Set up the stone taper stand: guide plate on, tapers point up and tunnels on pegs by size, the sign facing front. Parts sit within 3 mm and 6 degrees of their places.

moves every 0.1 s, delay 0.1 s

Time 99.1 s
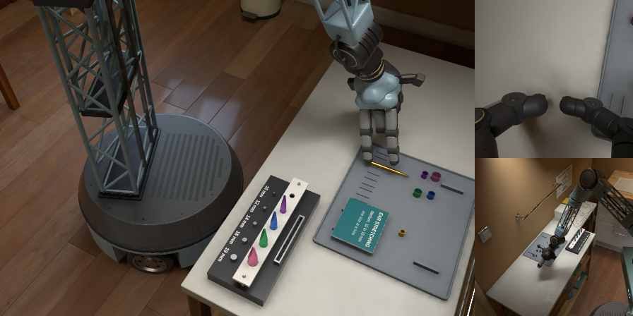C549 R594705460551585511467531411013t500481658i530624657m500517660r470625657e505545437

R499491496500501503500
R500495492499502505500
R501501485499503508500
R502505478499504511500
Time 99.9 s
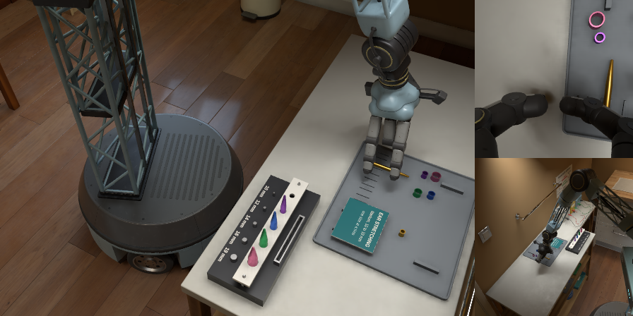C549 R594706445529596504452518414013t500481658i530624657m500517660r470625657e520537452

R505511461494508519500e544519540
R504510466494507517500e538524534
R503508473495506514500
R503507479495505511500
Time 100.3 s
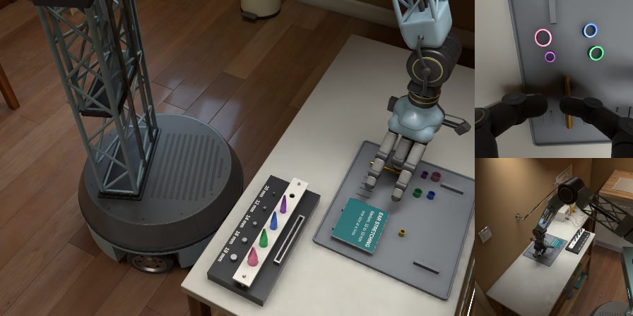C549 R596710430504600496440500420013t500481658i530624657m500517660r470625657e536545466

R502508487496503507500
R501509493
R500506497499500501500
R499503499
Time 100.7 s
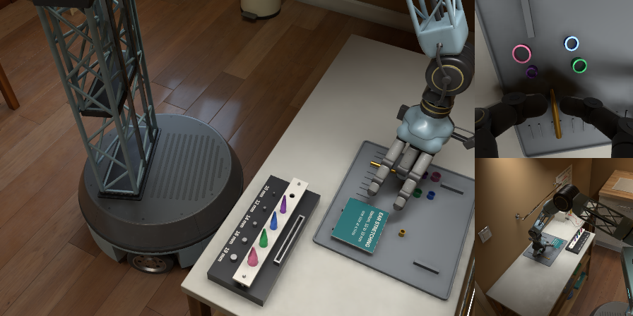C549 R596714425496600493438492422013t500481658i530624657m500517660r470625657e543552471

hold
hold
R500501500
R499503500
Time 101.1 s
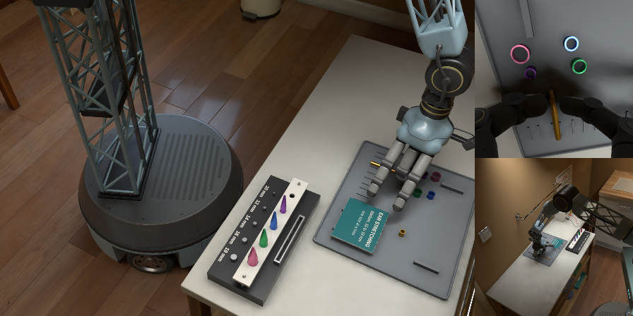C549 R596714425496600492438491422013t500481658i530624657m500517660r470625657e543553472

R499505501
R499506501
R499506501499501501500
R499506500
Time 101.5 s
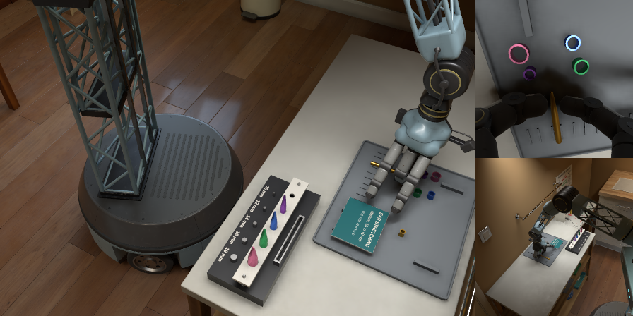C549 R596716425496600492438491422013t500481658i530624657m500517660r470625657e543554472

R500506501500500500500
R499506500
R499505500
R500505500
